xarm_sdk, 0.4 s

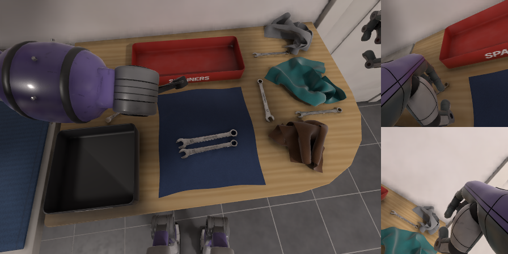R 470 -364 203, 42 4 -91, 90 9 42, 9, tips 17 30 106, 18 64 108, 6 43 75, -10 40 66. L 420 128 52, -1 -1 -100, -83 -55 2, 8, tips 17 -30 107, 18 -63 108, 7 -43 74, -10 -41 66. Base. Head 0 66. Camera 159 0 493, 41 0 -91, 0 -100 0
right.set_servo_cartesian([470.4, -363.7, 203.0, 154.9, 0.0, 95.8])
right.set_gripper_position(81)
right.move_thumb(17.5, 29.5, 106.2)
right.move_index(18.0, 64.2, 107.9)
right.move_middle(6.1, 43.2, 74.5)
right.move_ring(-9.7, 40.2, 66.2)
left.set_servo_cartesian([420.4, 127.9, 52.5, 179.0, 0.0, -56.5])
left.set_gripper_position(70)
left.move_thumb(17.1, -30.4, 107.0)
left.move_index(17.6, -63.4, 107.9)
left.move_middle(6.5, -43.0, 73.7)
left.move_ring(-10.0, -40.7, 65.6)
base.move(0.0, 0.0, 0.0)
head.move(0.0, 66.0)

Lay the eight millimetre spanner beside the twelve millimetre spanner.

right.set_servo_cartesian([470.4, -363.6, 203.1, 154.9, 0.0, 95.7])
right.move_thumb(17.5, 29.7, 106.1)
right.move_index(17.9, 64.3, 108.0)
right.move_middle(6.1, 43.2, 74.6)
right.move_ring(-9.8, 40.2, 66.9)
left.set_servo_cartesian([432.5, 192.3, 32.3, 180.0, -0.1, -48.0])
left.set_gripper_position(69)
left.move_thumb(17.1, -30.2, 106.9)
left.move_index(17.5, -63.2, 107.9)
left.move_middle(6.5, -43.1, 73.0)
left.move_ring(-10.0, -40.7, 64.8)
base.move(-0.1, 0.0, 0.0)
head.move(0.0, 65.9)
